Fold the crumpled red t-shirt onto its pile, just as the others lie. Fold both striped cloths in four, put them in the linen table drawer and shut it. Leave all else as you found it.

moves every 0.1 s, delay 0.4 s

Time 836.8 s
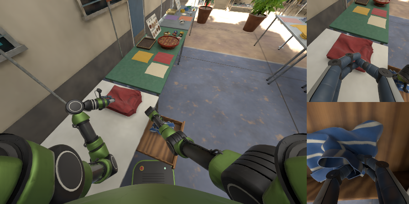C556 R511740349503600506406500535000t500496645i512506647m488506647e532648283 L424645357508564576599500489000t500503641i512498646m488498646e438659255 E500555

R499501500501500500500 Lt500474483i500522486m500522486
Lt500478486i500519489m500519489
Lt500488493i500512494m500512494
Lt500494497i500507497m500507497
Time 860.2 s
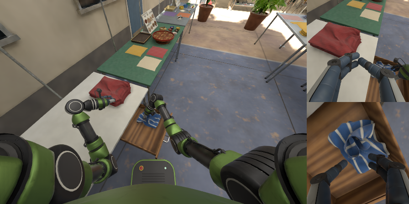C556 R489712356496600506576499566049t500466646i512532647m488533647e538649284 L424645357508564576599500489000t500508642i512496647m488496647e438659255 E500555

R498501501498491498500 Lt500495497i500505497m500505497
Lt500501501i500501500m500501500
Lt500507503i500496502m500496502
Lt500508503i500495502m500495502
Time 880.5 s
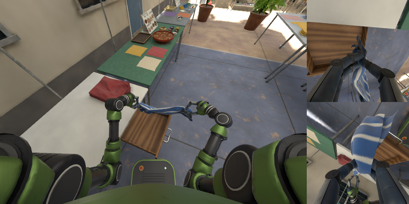C556 R559657344442572538502548412000t500494646i512506647m488508647e551659238 L468662357528592527535464586000t500511644i512502645m488501645e444659250 E500555

hold
hold
hold
hold
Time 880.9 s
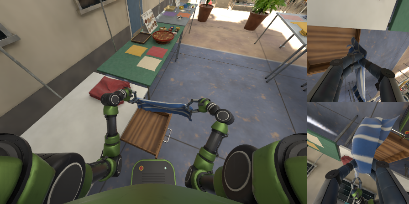C556 R561655347442572538493543410000t500494646i512506647m488508647e553660241 L465656363531590531533459585000t500511644i512502645m488501645e444659257 E500555

hold
hold
hold
hold
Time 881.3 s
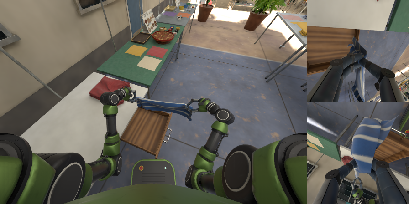C556 R561655347442572538492542410000t500494646i512506647m488508647e554660242 L465655364531590532533459585000t500511644i512502645m488501645e443658258 E500555

hold
B500500502
B498501507
B496501515
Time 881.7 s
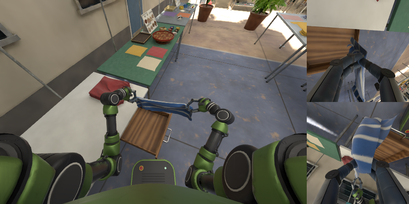C556 R561655347442572538492542410000t500494646i512506647m488508647e554660242 L465655364531590532533459585000t500511644i512502645m488501645e443658258 E500555

B494502523
B493502530
B491503538
B489503545
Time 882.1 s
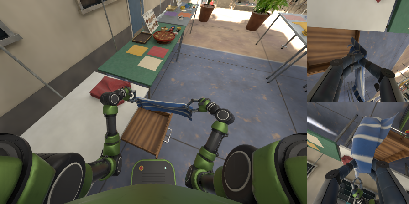C556 R561655347442572538492542410000t500494646i512506647m488508647e553660241 L464655363531590531533459585000t500511644i512502645m488501645e443658258 E500555

B487504552
R500499498 L499499499 B486504558
B484504563
B483505568
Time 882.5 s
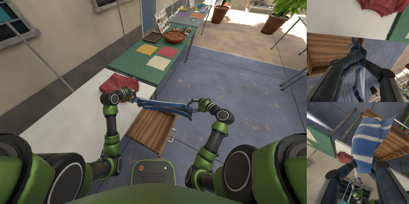C556 R561655347442572538492542410000t500494646i512506647m488508647e554660241 L465655363531590532533459585000t500511644i512502645m488501645e444658259 E500555

B482505573
Lm500522486 B481505577
B480505580
B480505582
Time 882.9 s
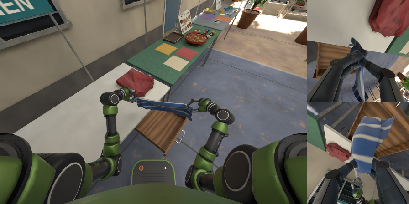C556 R561655347442572538492542410000t500494646i512506647m488508647e554660241 L465655363531590531533459585000t500511643i512502645m488501645e445658260 E500555

B480505584
B479505585
B479505585
B479505584
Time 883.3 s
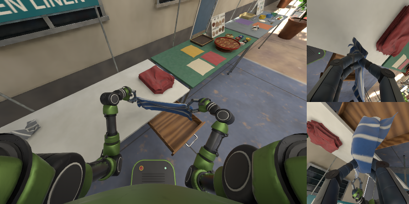C556 R561655347442572538492542410000t500494646i512506647m488508647e555660241 L465655364531590532533459585000t500511643i512502645m488501645e445658261 E500555

B480506582
B481506580
B481505578
B482504574
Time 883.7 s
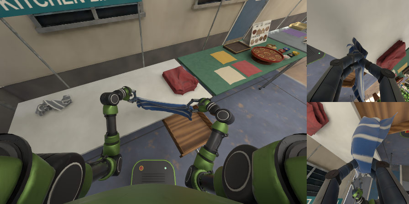C556 R561655347442572538492542410000t500494646i512507647m488508647e555660241 L465655364531590532533459585000t500510643i512502645m488501645e445658261 E500555

B483504569
B484505564
B485504559
B487504553
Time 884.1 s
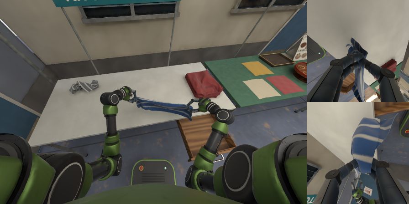C556 R561655347442572538492542410000t500494646i512507647m488508647e555660241 L465655364531590531533459585000t500510643i512502645m488501645e445658261 E500555

B489503546
B491503539
B493502532
B494502524
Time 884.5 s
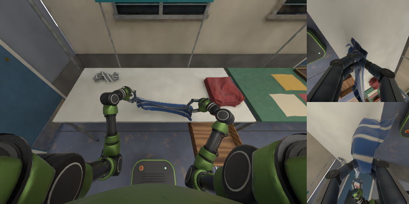C556 R561655347442572538492542410000t500494646i512507647m488508647e554660241 L465655364531590532533459585000t500510643i512502645m488501645e445658260 E500555

B496501516
B498501508
hold
hold
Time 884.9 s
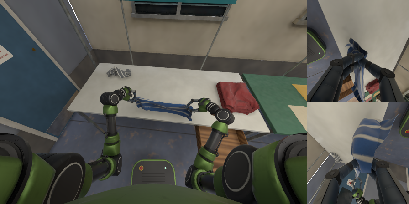C556 R561655347442572539492542410000t500494646i512507647m488508647e554660242 L465655364531590532533459585000t500510643i512502645m488501645e444658259 E500555

hold
hold
hold
hold
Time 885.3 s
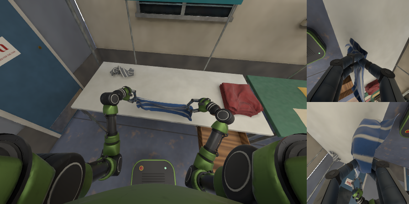C556 R561655347442572539492542410000t500494646i512507647m488508647e554660242 L465655364531590532533459585000t500510643i512502645m488501645e443658258 E500555

hold
hold
hold
hold
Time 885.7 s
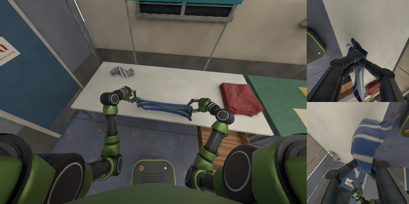C556 R561655347442572539492542410000t500494646i512507647m488508647e553660242 L465655364531590532533459585000t500510643i512502645m488501645e443658258 E500555

hold
hold
hold
hold
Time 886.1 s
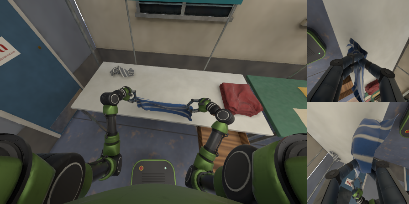C556 R561655347442572539492542410000t500494646i512507647m488508647e553660242 L465655364531590532533459585000t500510643i512502645m488501645e443658258 E500555

hold
hold
hold
R501502501499499500500 L499502500499499500500
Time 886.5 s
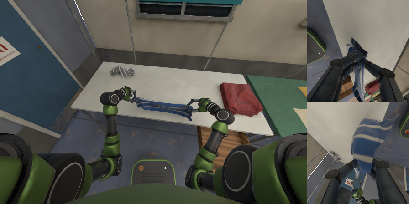C556 R561655347442572539492542410000t500494646i512507647m488508647e553660242 L465655364531590532533459585000t500510643i512502645m488501645e443658258 E500555

R502505503498497499500 L498505501498499500500
R504510507495495499500 L497511503496499500500
R506515511494493498500 L497516506494498501500
R508520516492493498500 L497521511493498501500
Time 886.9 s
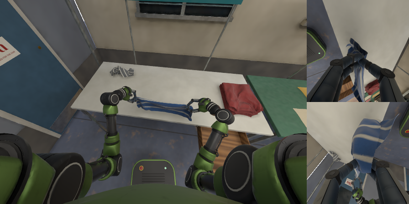C556 R561655347442572538492542410000t500494646i512507647m488508647e553660242 L465655364531590532533459585000t500510643i512502645m488501645e443658258 E500555

R508524519492493497500 L497524515493498501500
R508525522492496497500 L498525520493498501500
R507526524493498496500 L499526523494499501500
R507526525494500496500 L500526525494499501500
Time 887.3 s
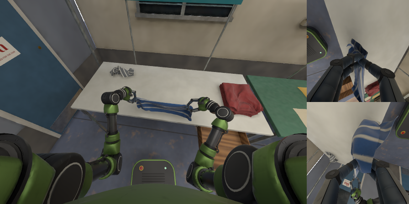C556 R562659349441574532498538407000t500494646i512507647m488508647e556660246 L464659365530591528532463587000t500510643i512502645m488501645e443658259 E500555

R507526526495501496500 L500526526495500501500
R507527526495501496500 L500526527495500501500
R507527525495501496500 L500527527495500501500
R507527525494501496500 L501527527495499501500
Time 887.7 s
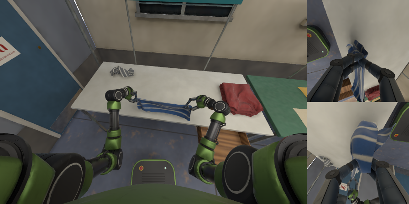C556 R564667356441578522503530405000t500494646i512507647m488508647e560659254 L464667371529593521531470590000t500510643i512502645m488501645e443657264 E500555

R507527525494501496500 L501527526494499501500
R507527526494502497500 L501527526494499501500
R506527526494502497500 L500526526494499502500
R506527526494501496500 L500526527495499502500
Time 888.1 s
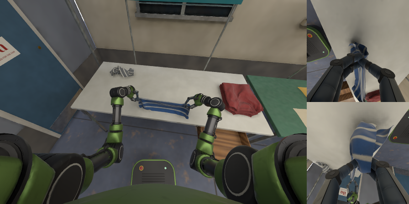C556 R565676364444581518504524403000t500494646i512507647m488508647e562658261 L465676379528595515532476592000t500510643i512502645m488501645e444655272 E500555

R506526526494501496500 L500525528495500501500
R507525527494501496500 L501525528495500501500
R507524528494501496500 L501524529494500501500
R507523529494501496500 L501523530494499501500
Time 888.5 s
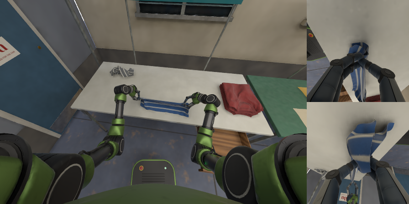C556 R567685373446583513503517402000t500494646i512507647m488508647e565655268 L466685387527596508531483593000t500510643i512502645m488501645e444652280 E500555

R507521530494501497500 L501520531493499502500
R507518529493501498500 L501517530494499502500
R507514526494501498500 L501513527494499502500
R507509520495500499500 L500509521495500501500
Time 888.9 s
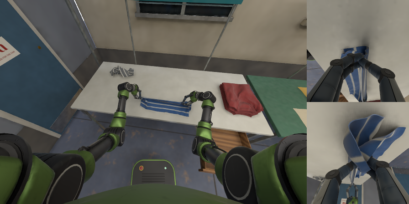C556 R568693381448585507503510401000t500494646i512507647m488508647e567652277 L468693396526596501532490594000t500510643i512502645m488501645e445647290 E500555

R506506514496500499500 L499504515
R504502508 L498501509
hold
hold
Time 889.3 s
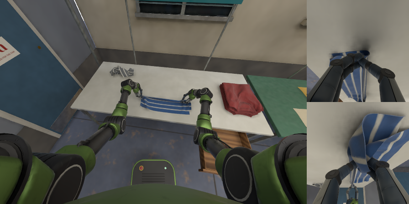C556 R569699390449586501503503400000t500494646i512507647m488508647e570646289 L469699405525597494532498595000t500510643i512502645m488501645e446637303 E500555

R503499499 L496499500500499500500
hold
hold
hold
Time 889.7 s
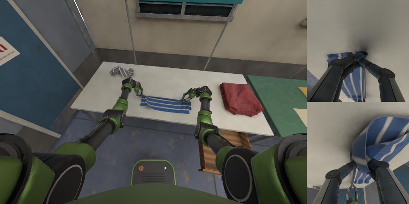C556 R570700393449586498503500400000t500494646i512507647m488508647e571642294 L470700408525597492532500595000t500510643i512502645m488501645e446631310 E500555

L496497500501500502500
R503498499501500499500 L497496500502501503500
R502497499502500500500 L498496500504503506500
R502496499 L499495500506504508500
R502496500503501501500 L499495499508506511500
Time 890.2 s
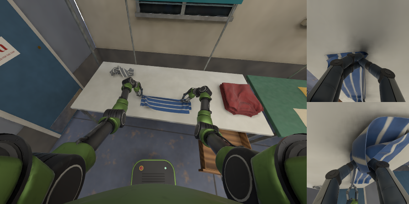C556 R570700393449586498503500400000t500494646i512507647m488508647e572642295 L470701408525596491532500595000t500510643i512502645m488501645e446630310 E500555

R501495500503501502500 L500494500509507513500
R501496501503500503500 L501495500509507514500
R501498502503500503500 L501497501509508515500
R502501503 L501500502510508515500
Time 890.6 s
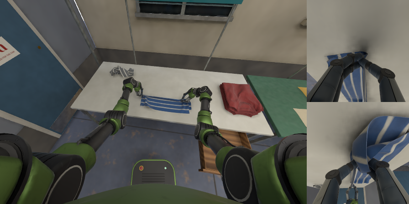C556 R569700393449586499503501400000t500494646i512507647m488508647e571642294 L470700408519598495535498594000t500510643i512502645m488501645e447632309 E500555

R502503504502500502500 L501503503510508515500
R502503504502500502500 L500504503509508514500
R502504503 L500504504508507512500
R502503502 L499503503506505509500
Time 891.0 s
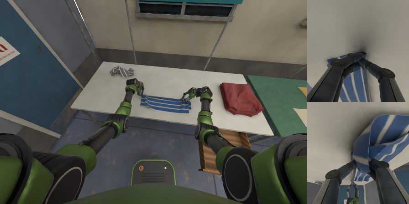C556 R569699394446584502503505400000t500495646i512507647m488508647e572642294 L470699409504600503543495590000t500510643i512502645m488501645e450635305 E500555

R502502501 L499503502505504507500
R502501501501500500500
hold
hold
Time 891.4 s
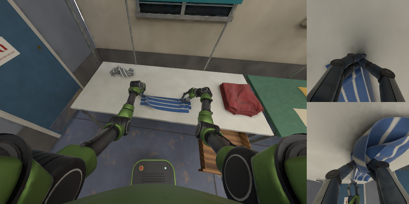C556 R569701396444583503503506400000t500495646i512507647m488508647e573641295 L470700410491599513551494586000t500510643i512502645m488501645e453637303 E500555

L498499499
hold
hold
hold
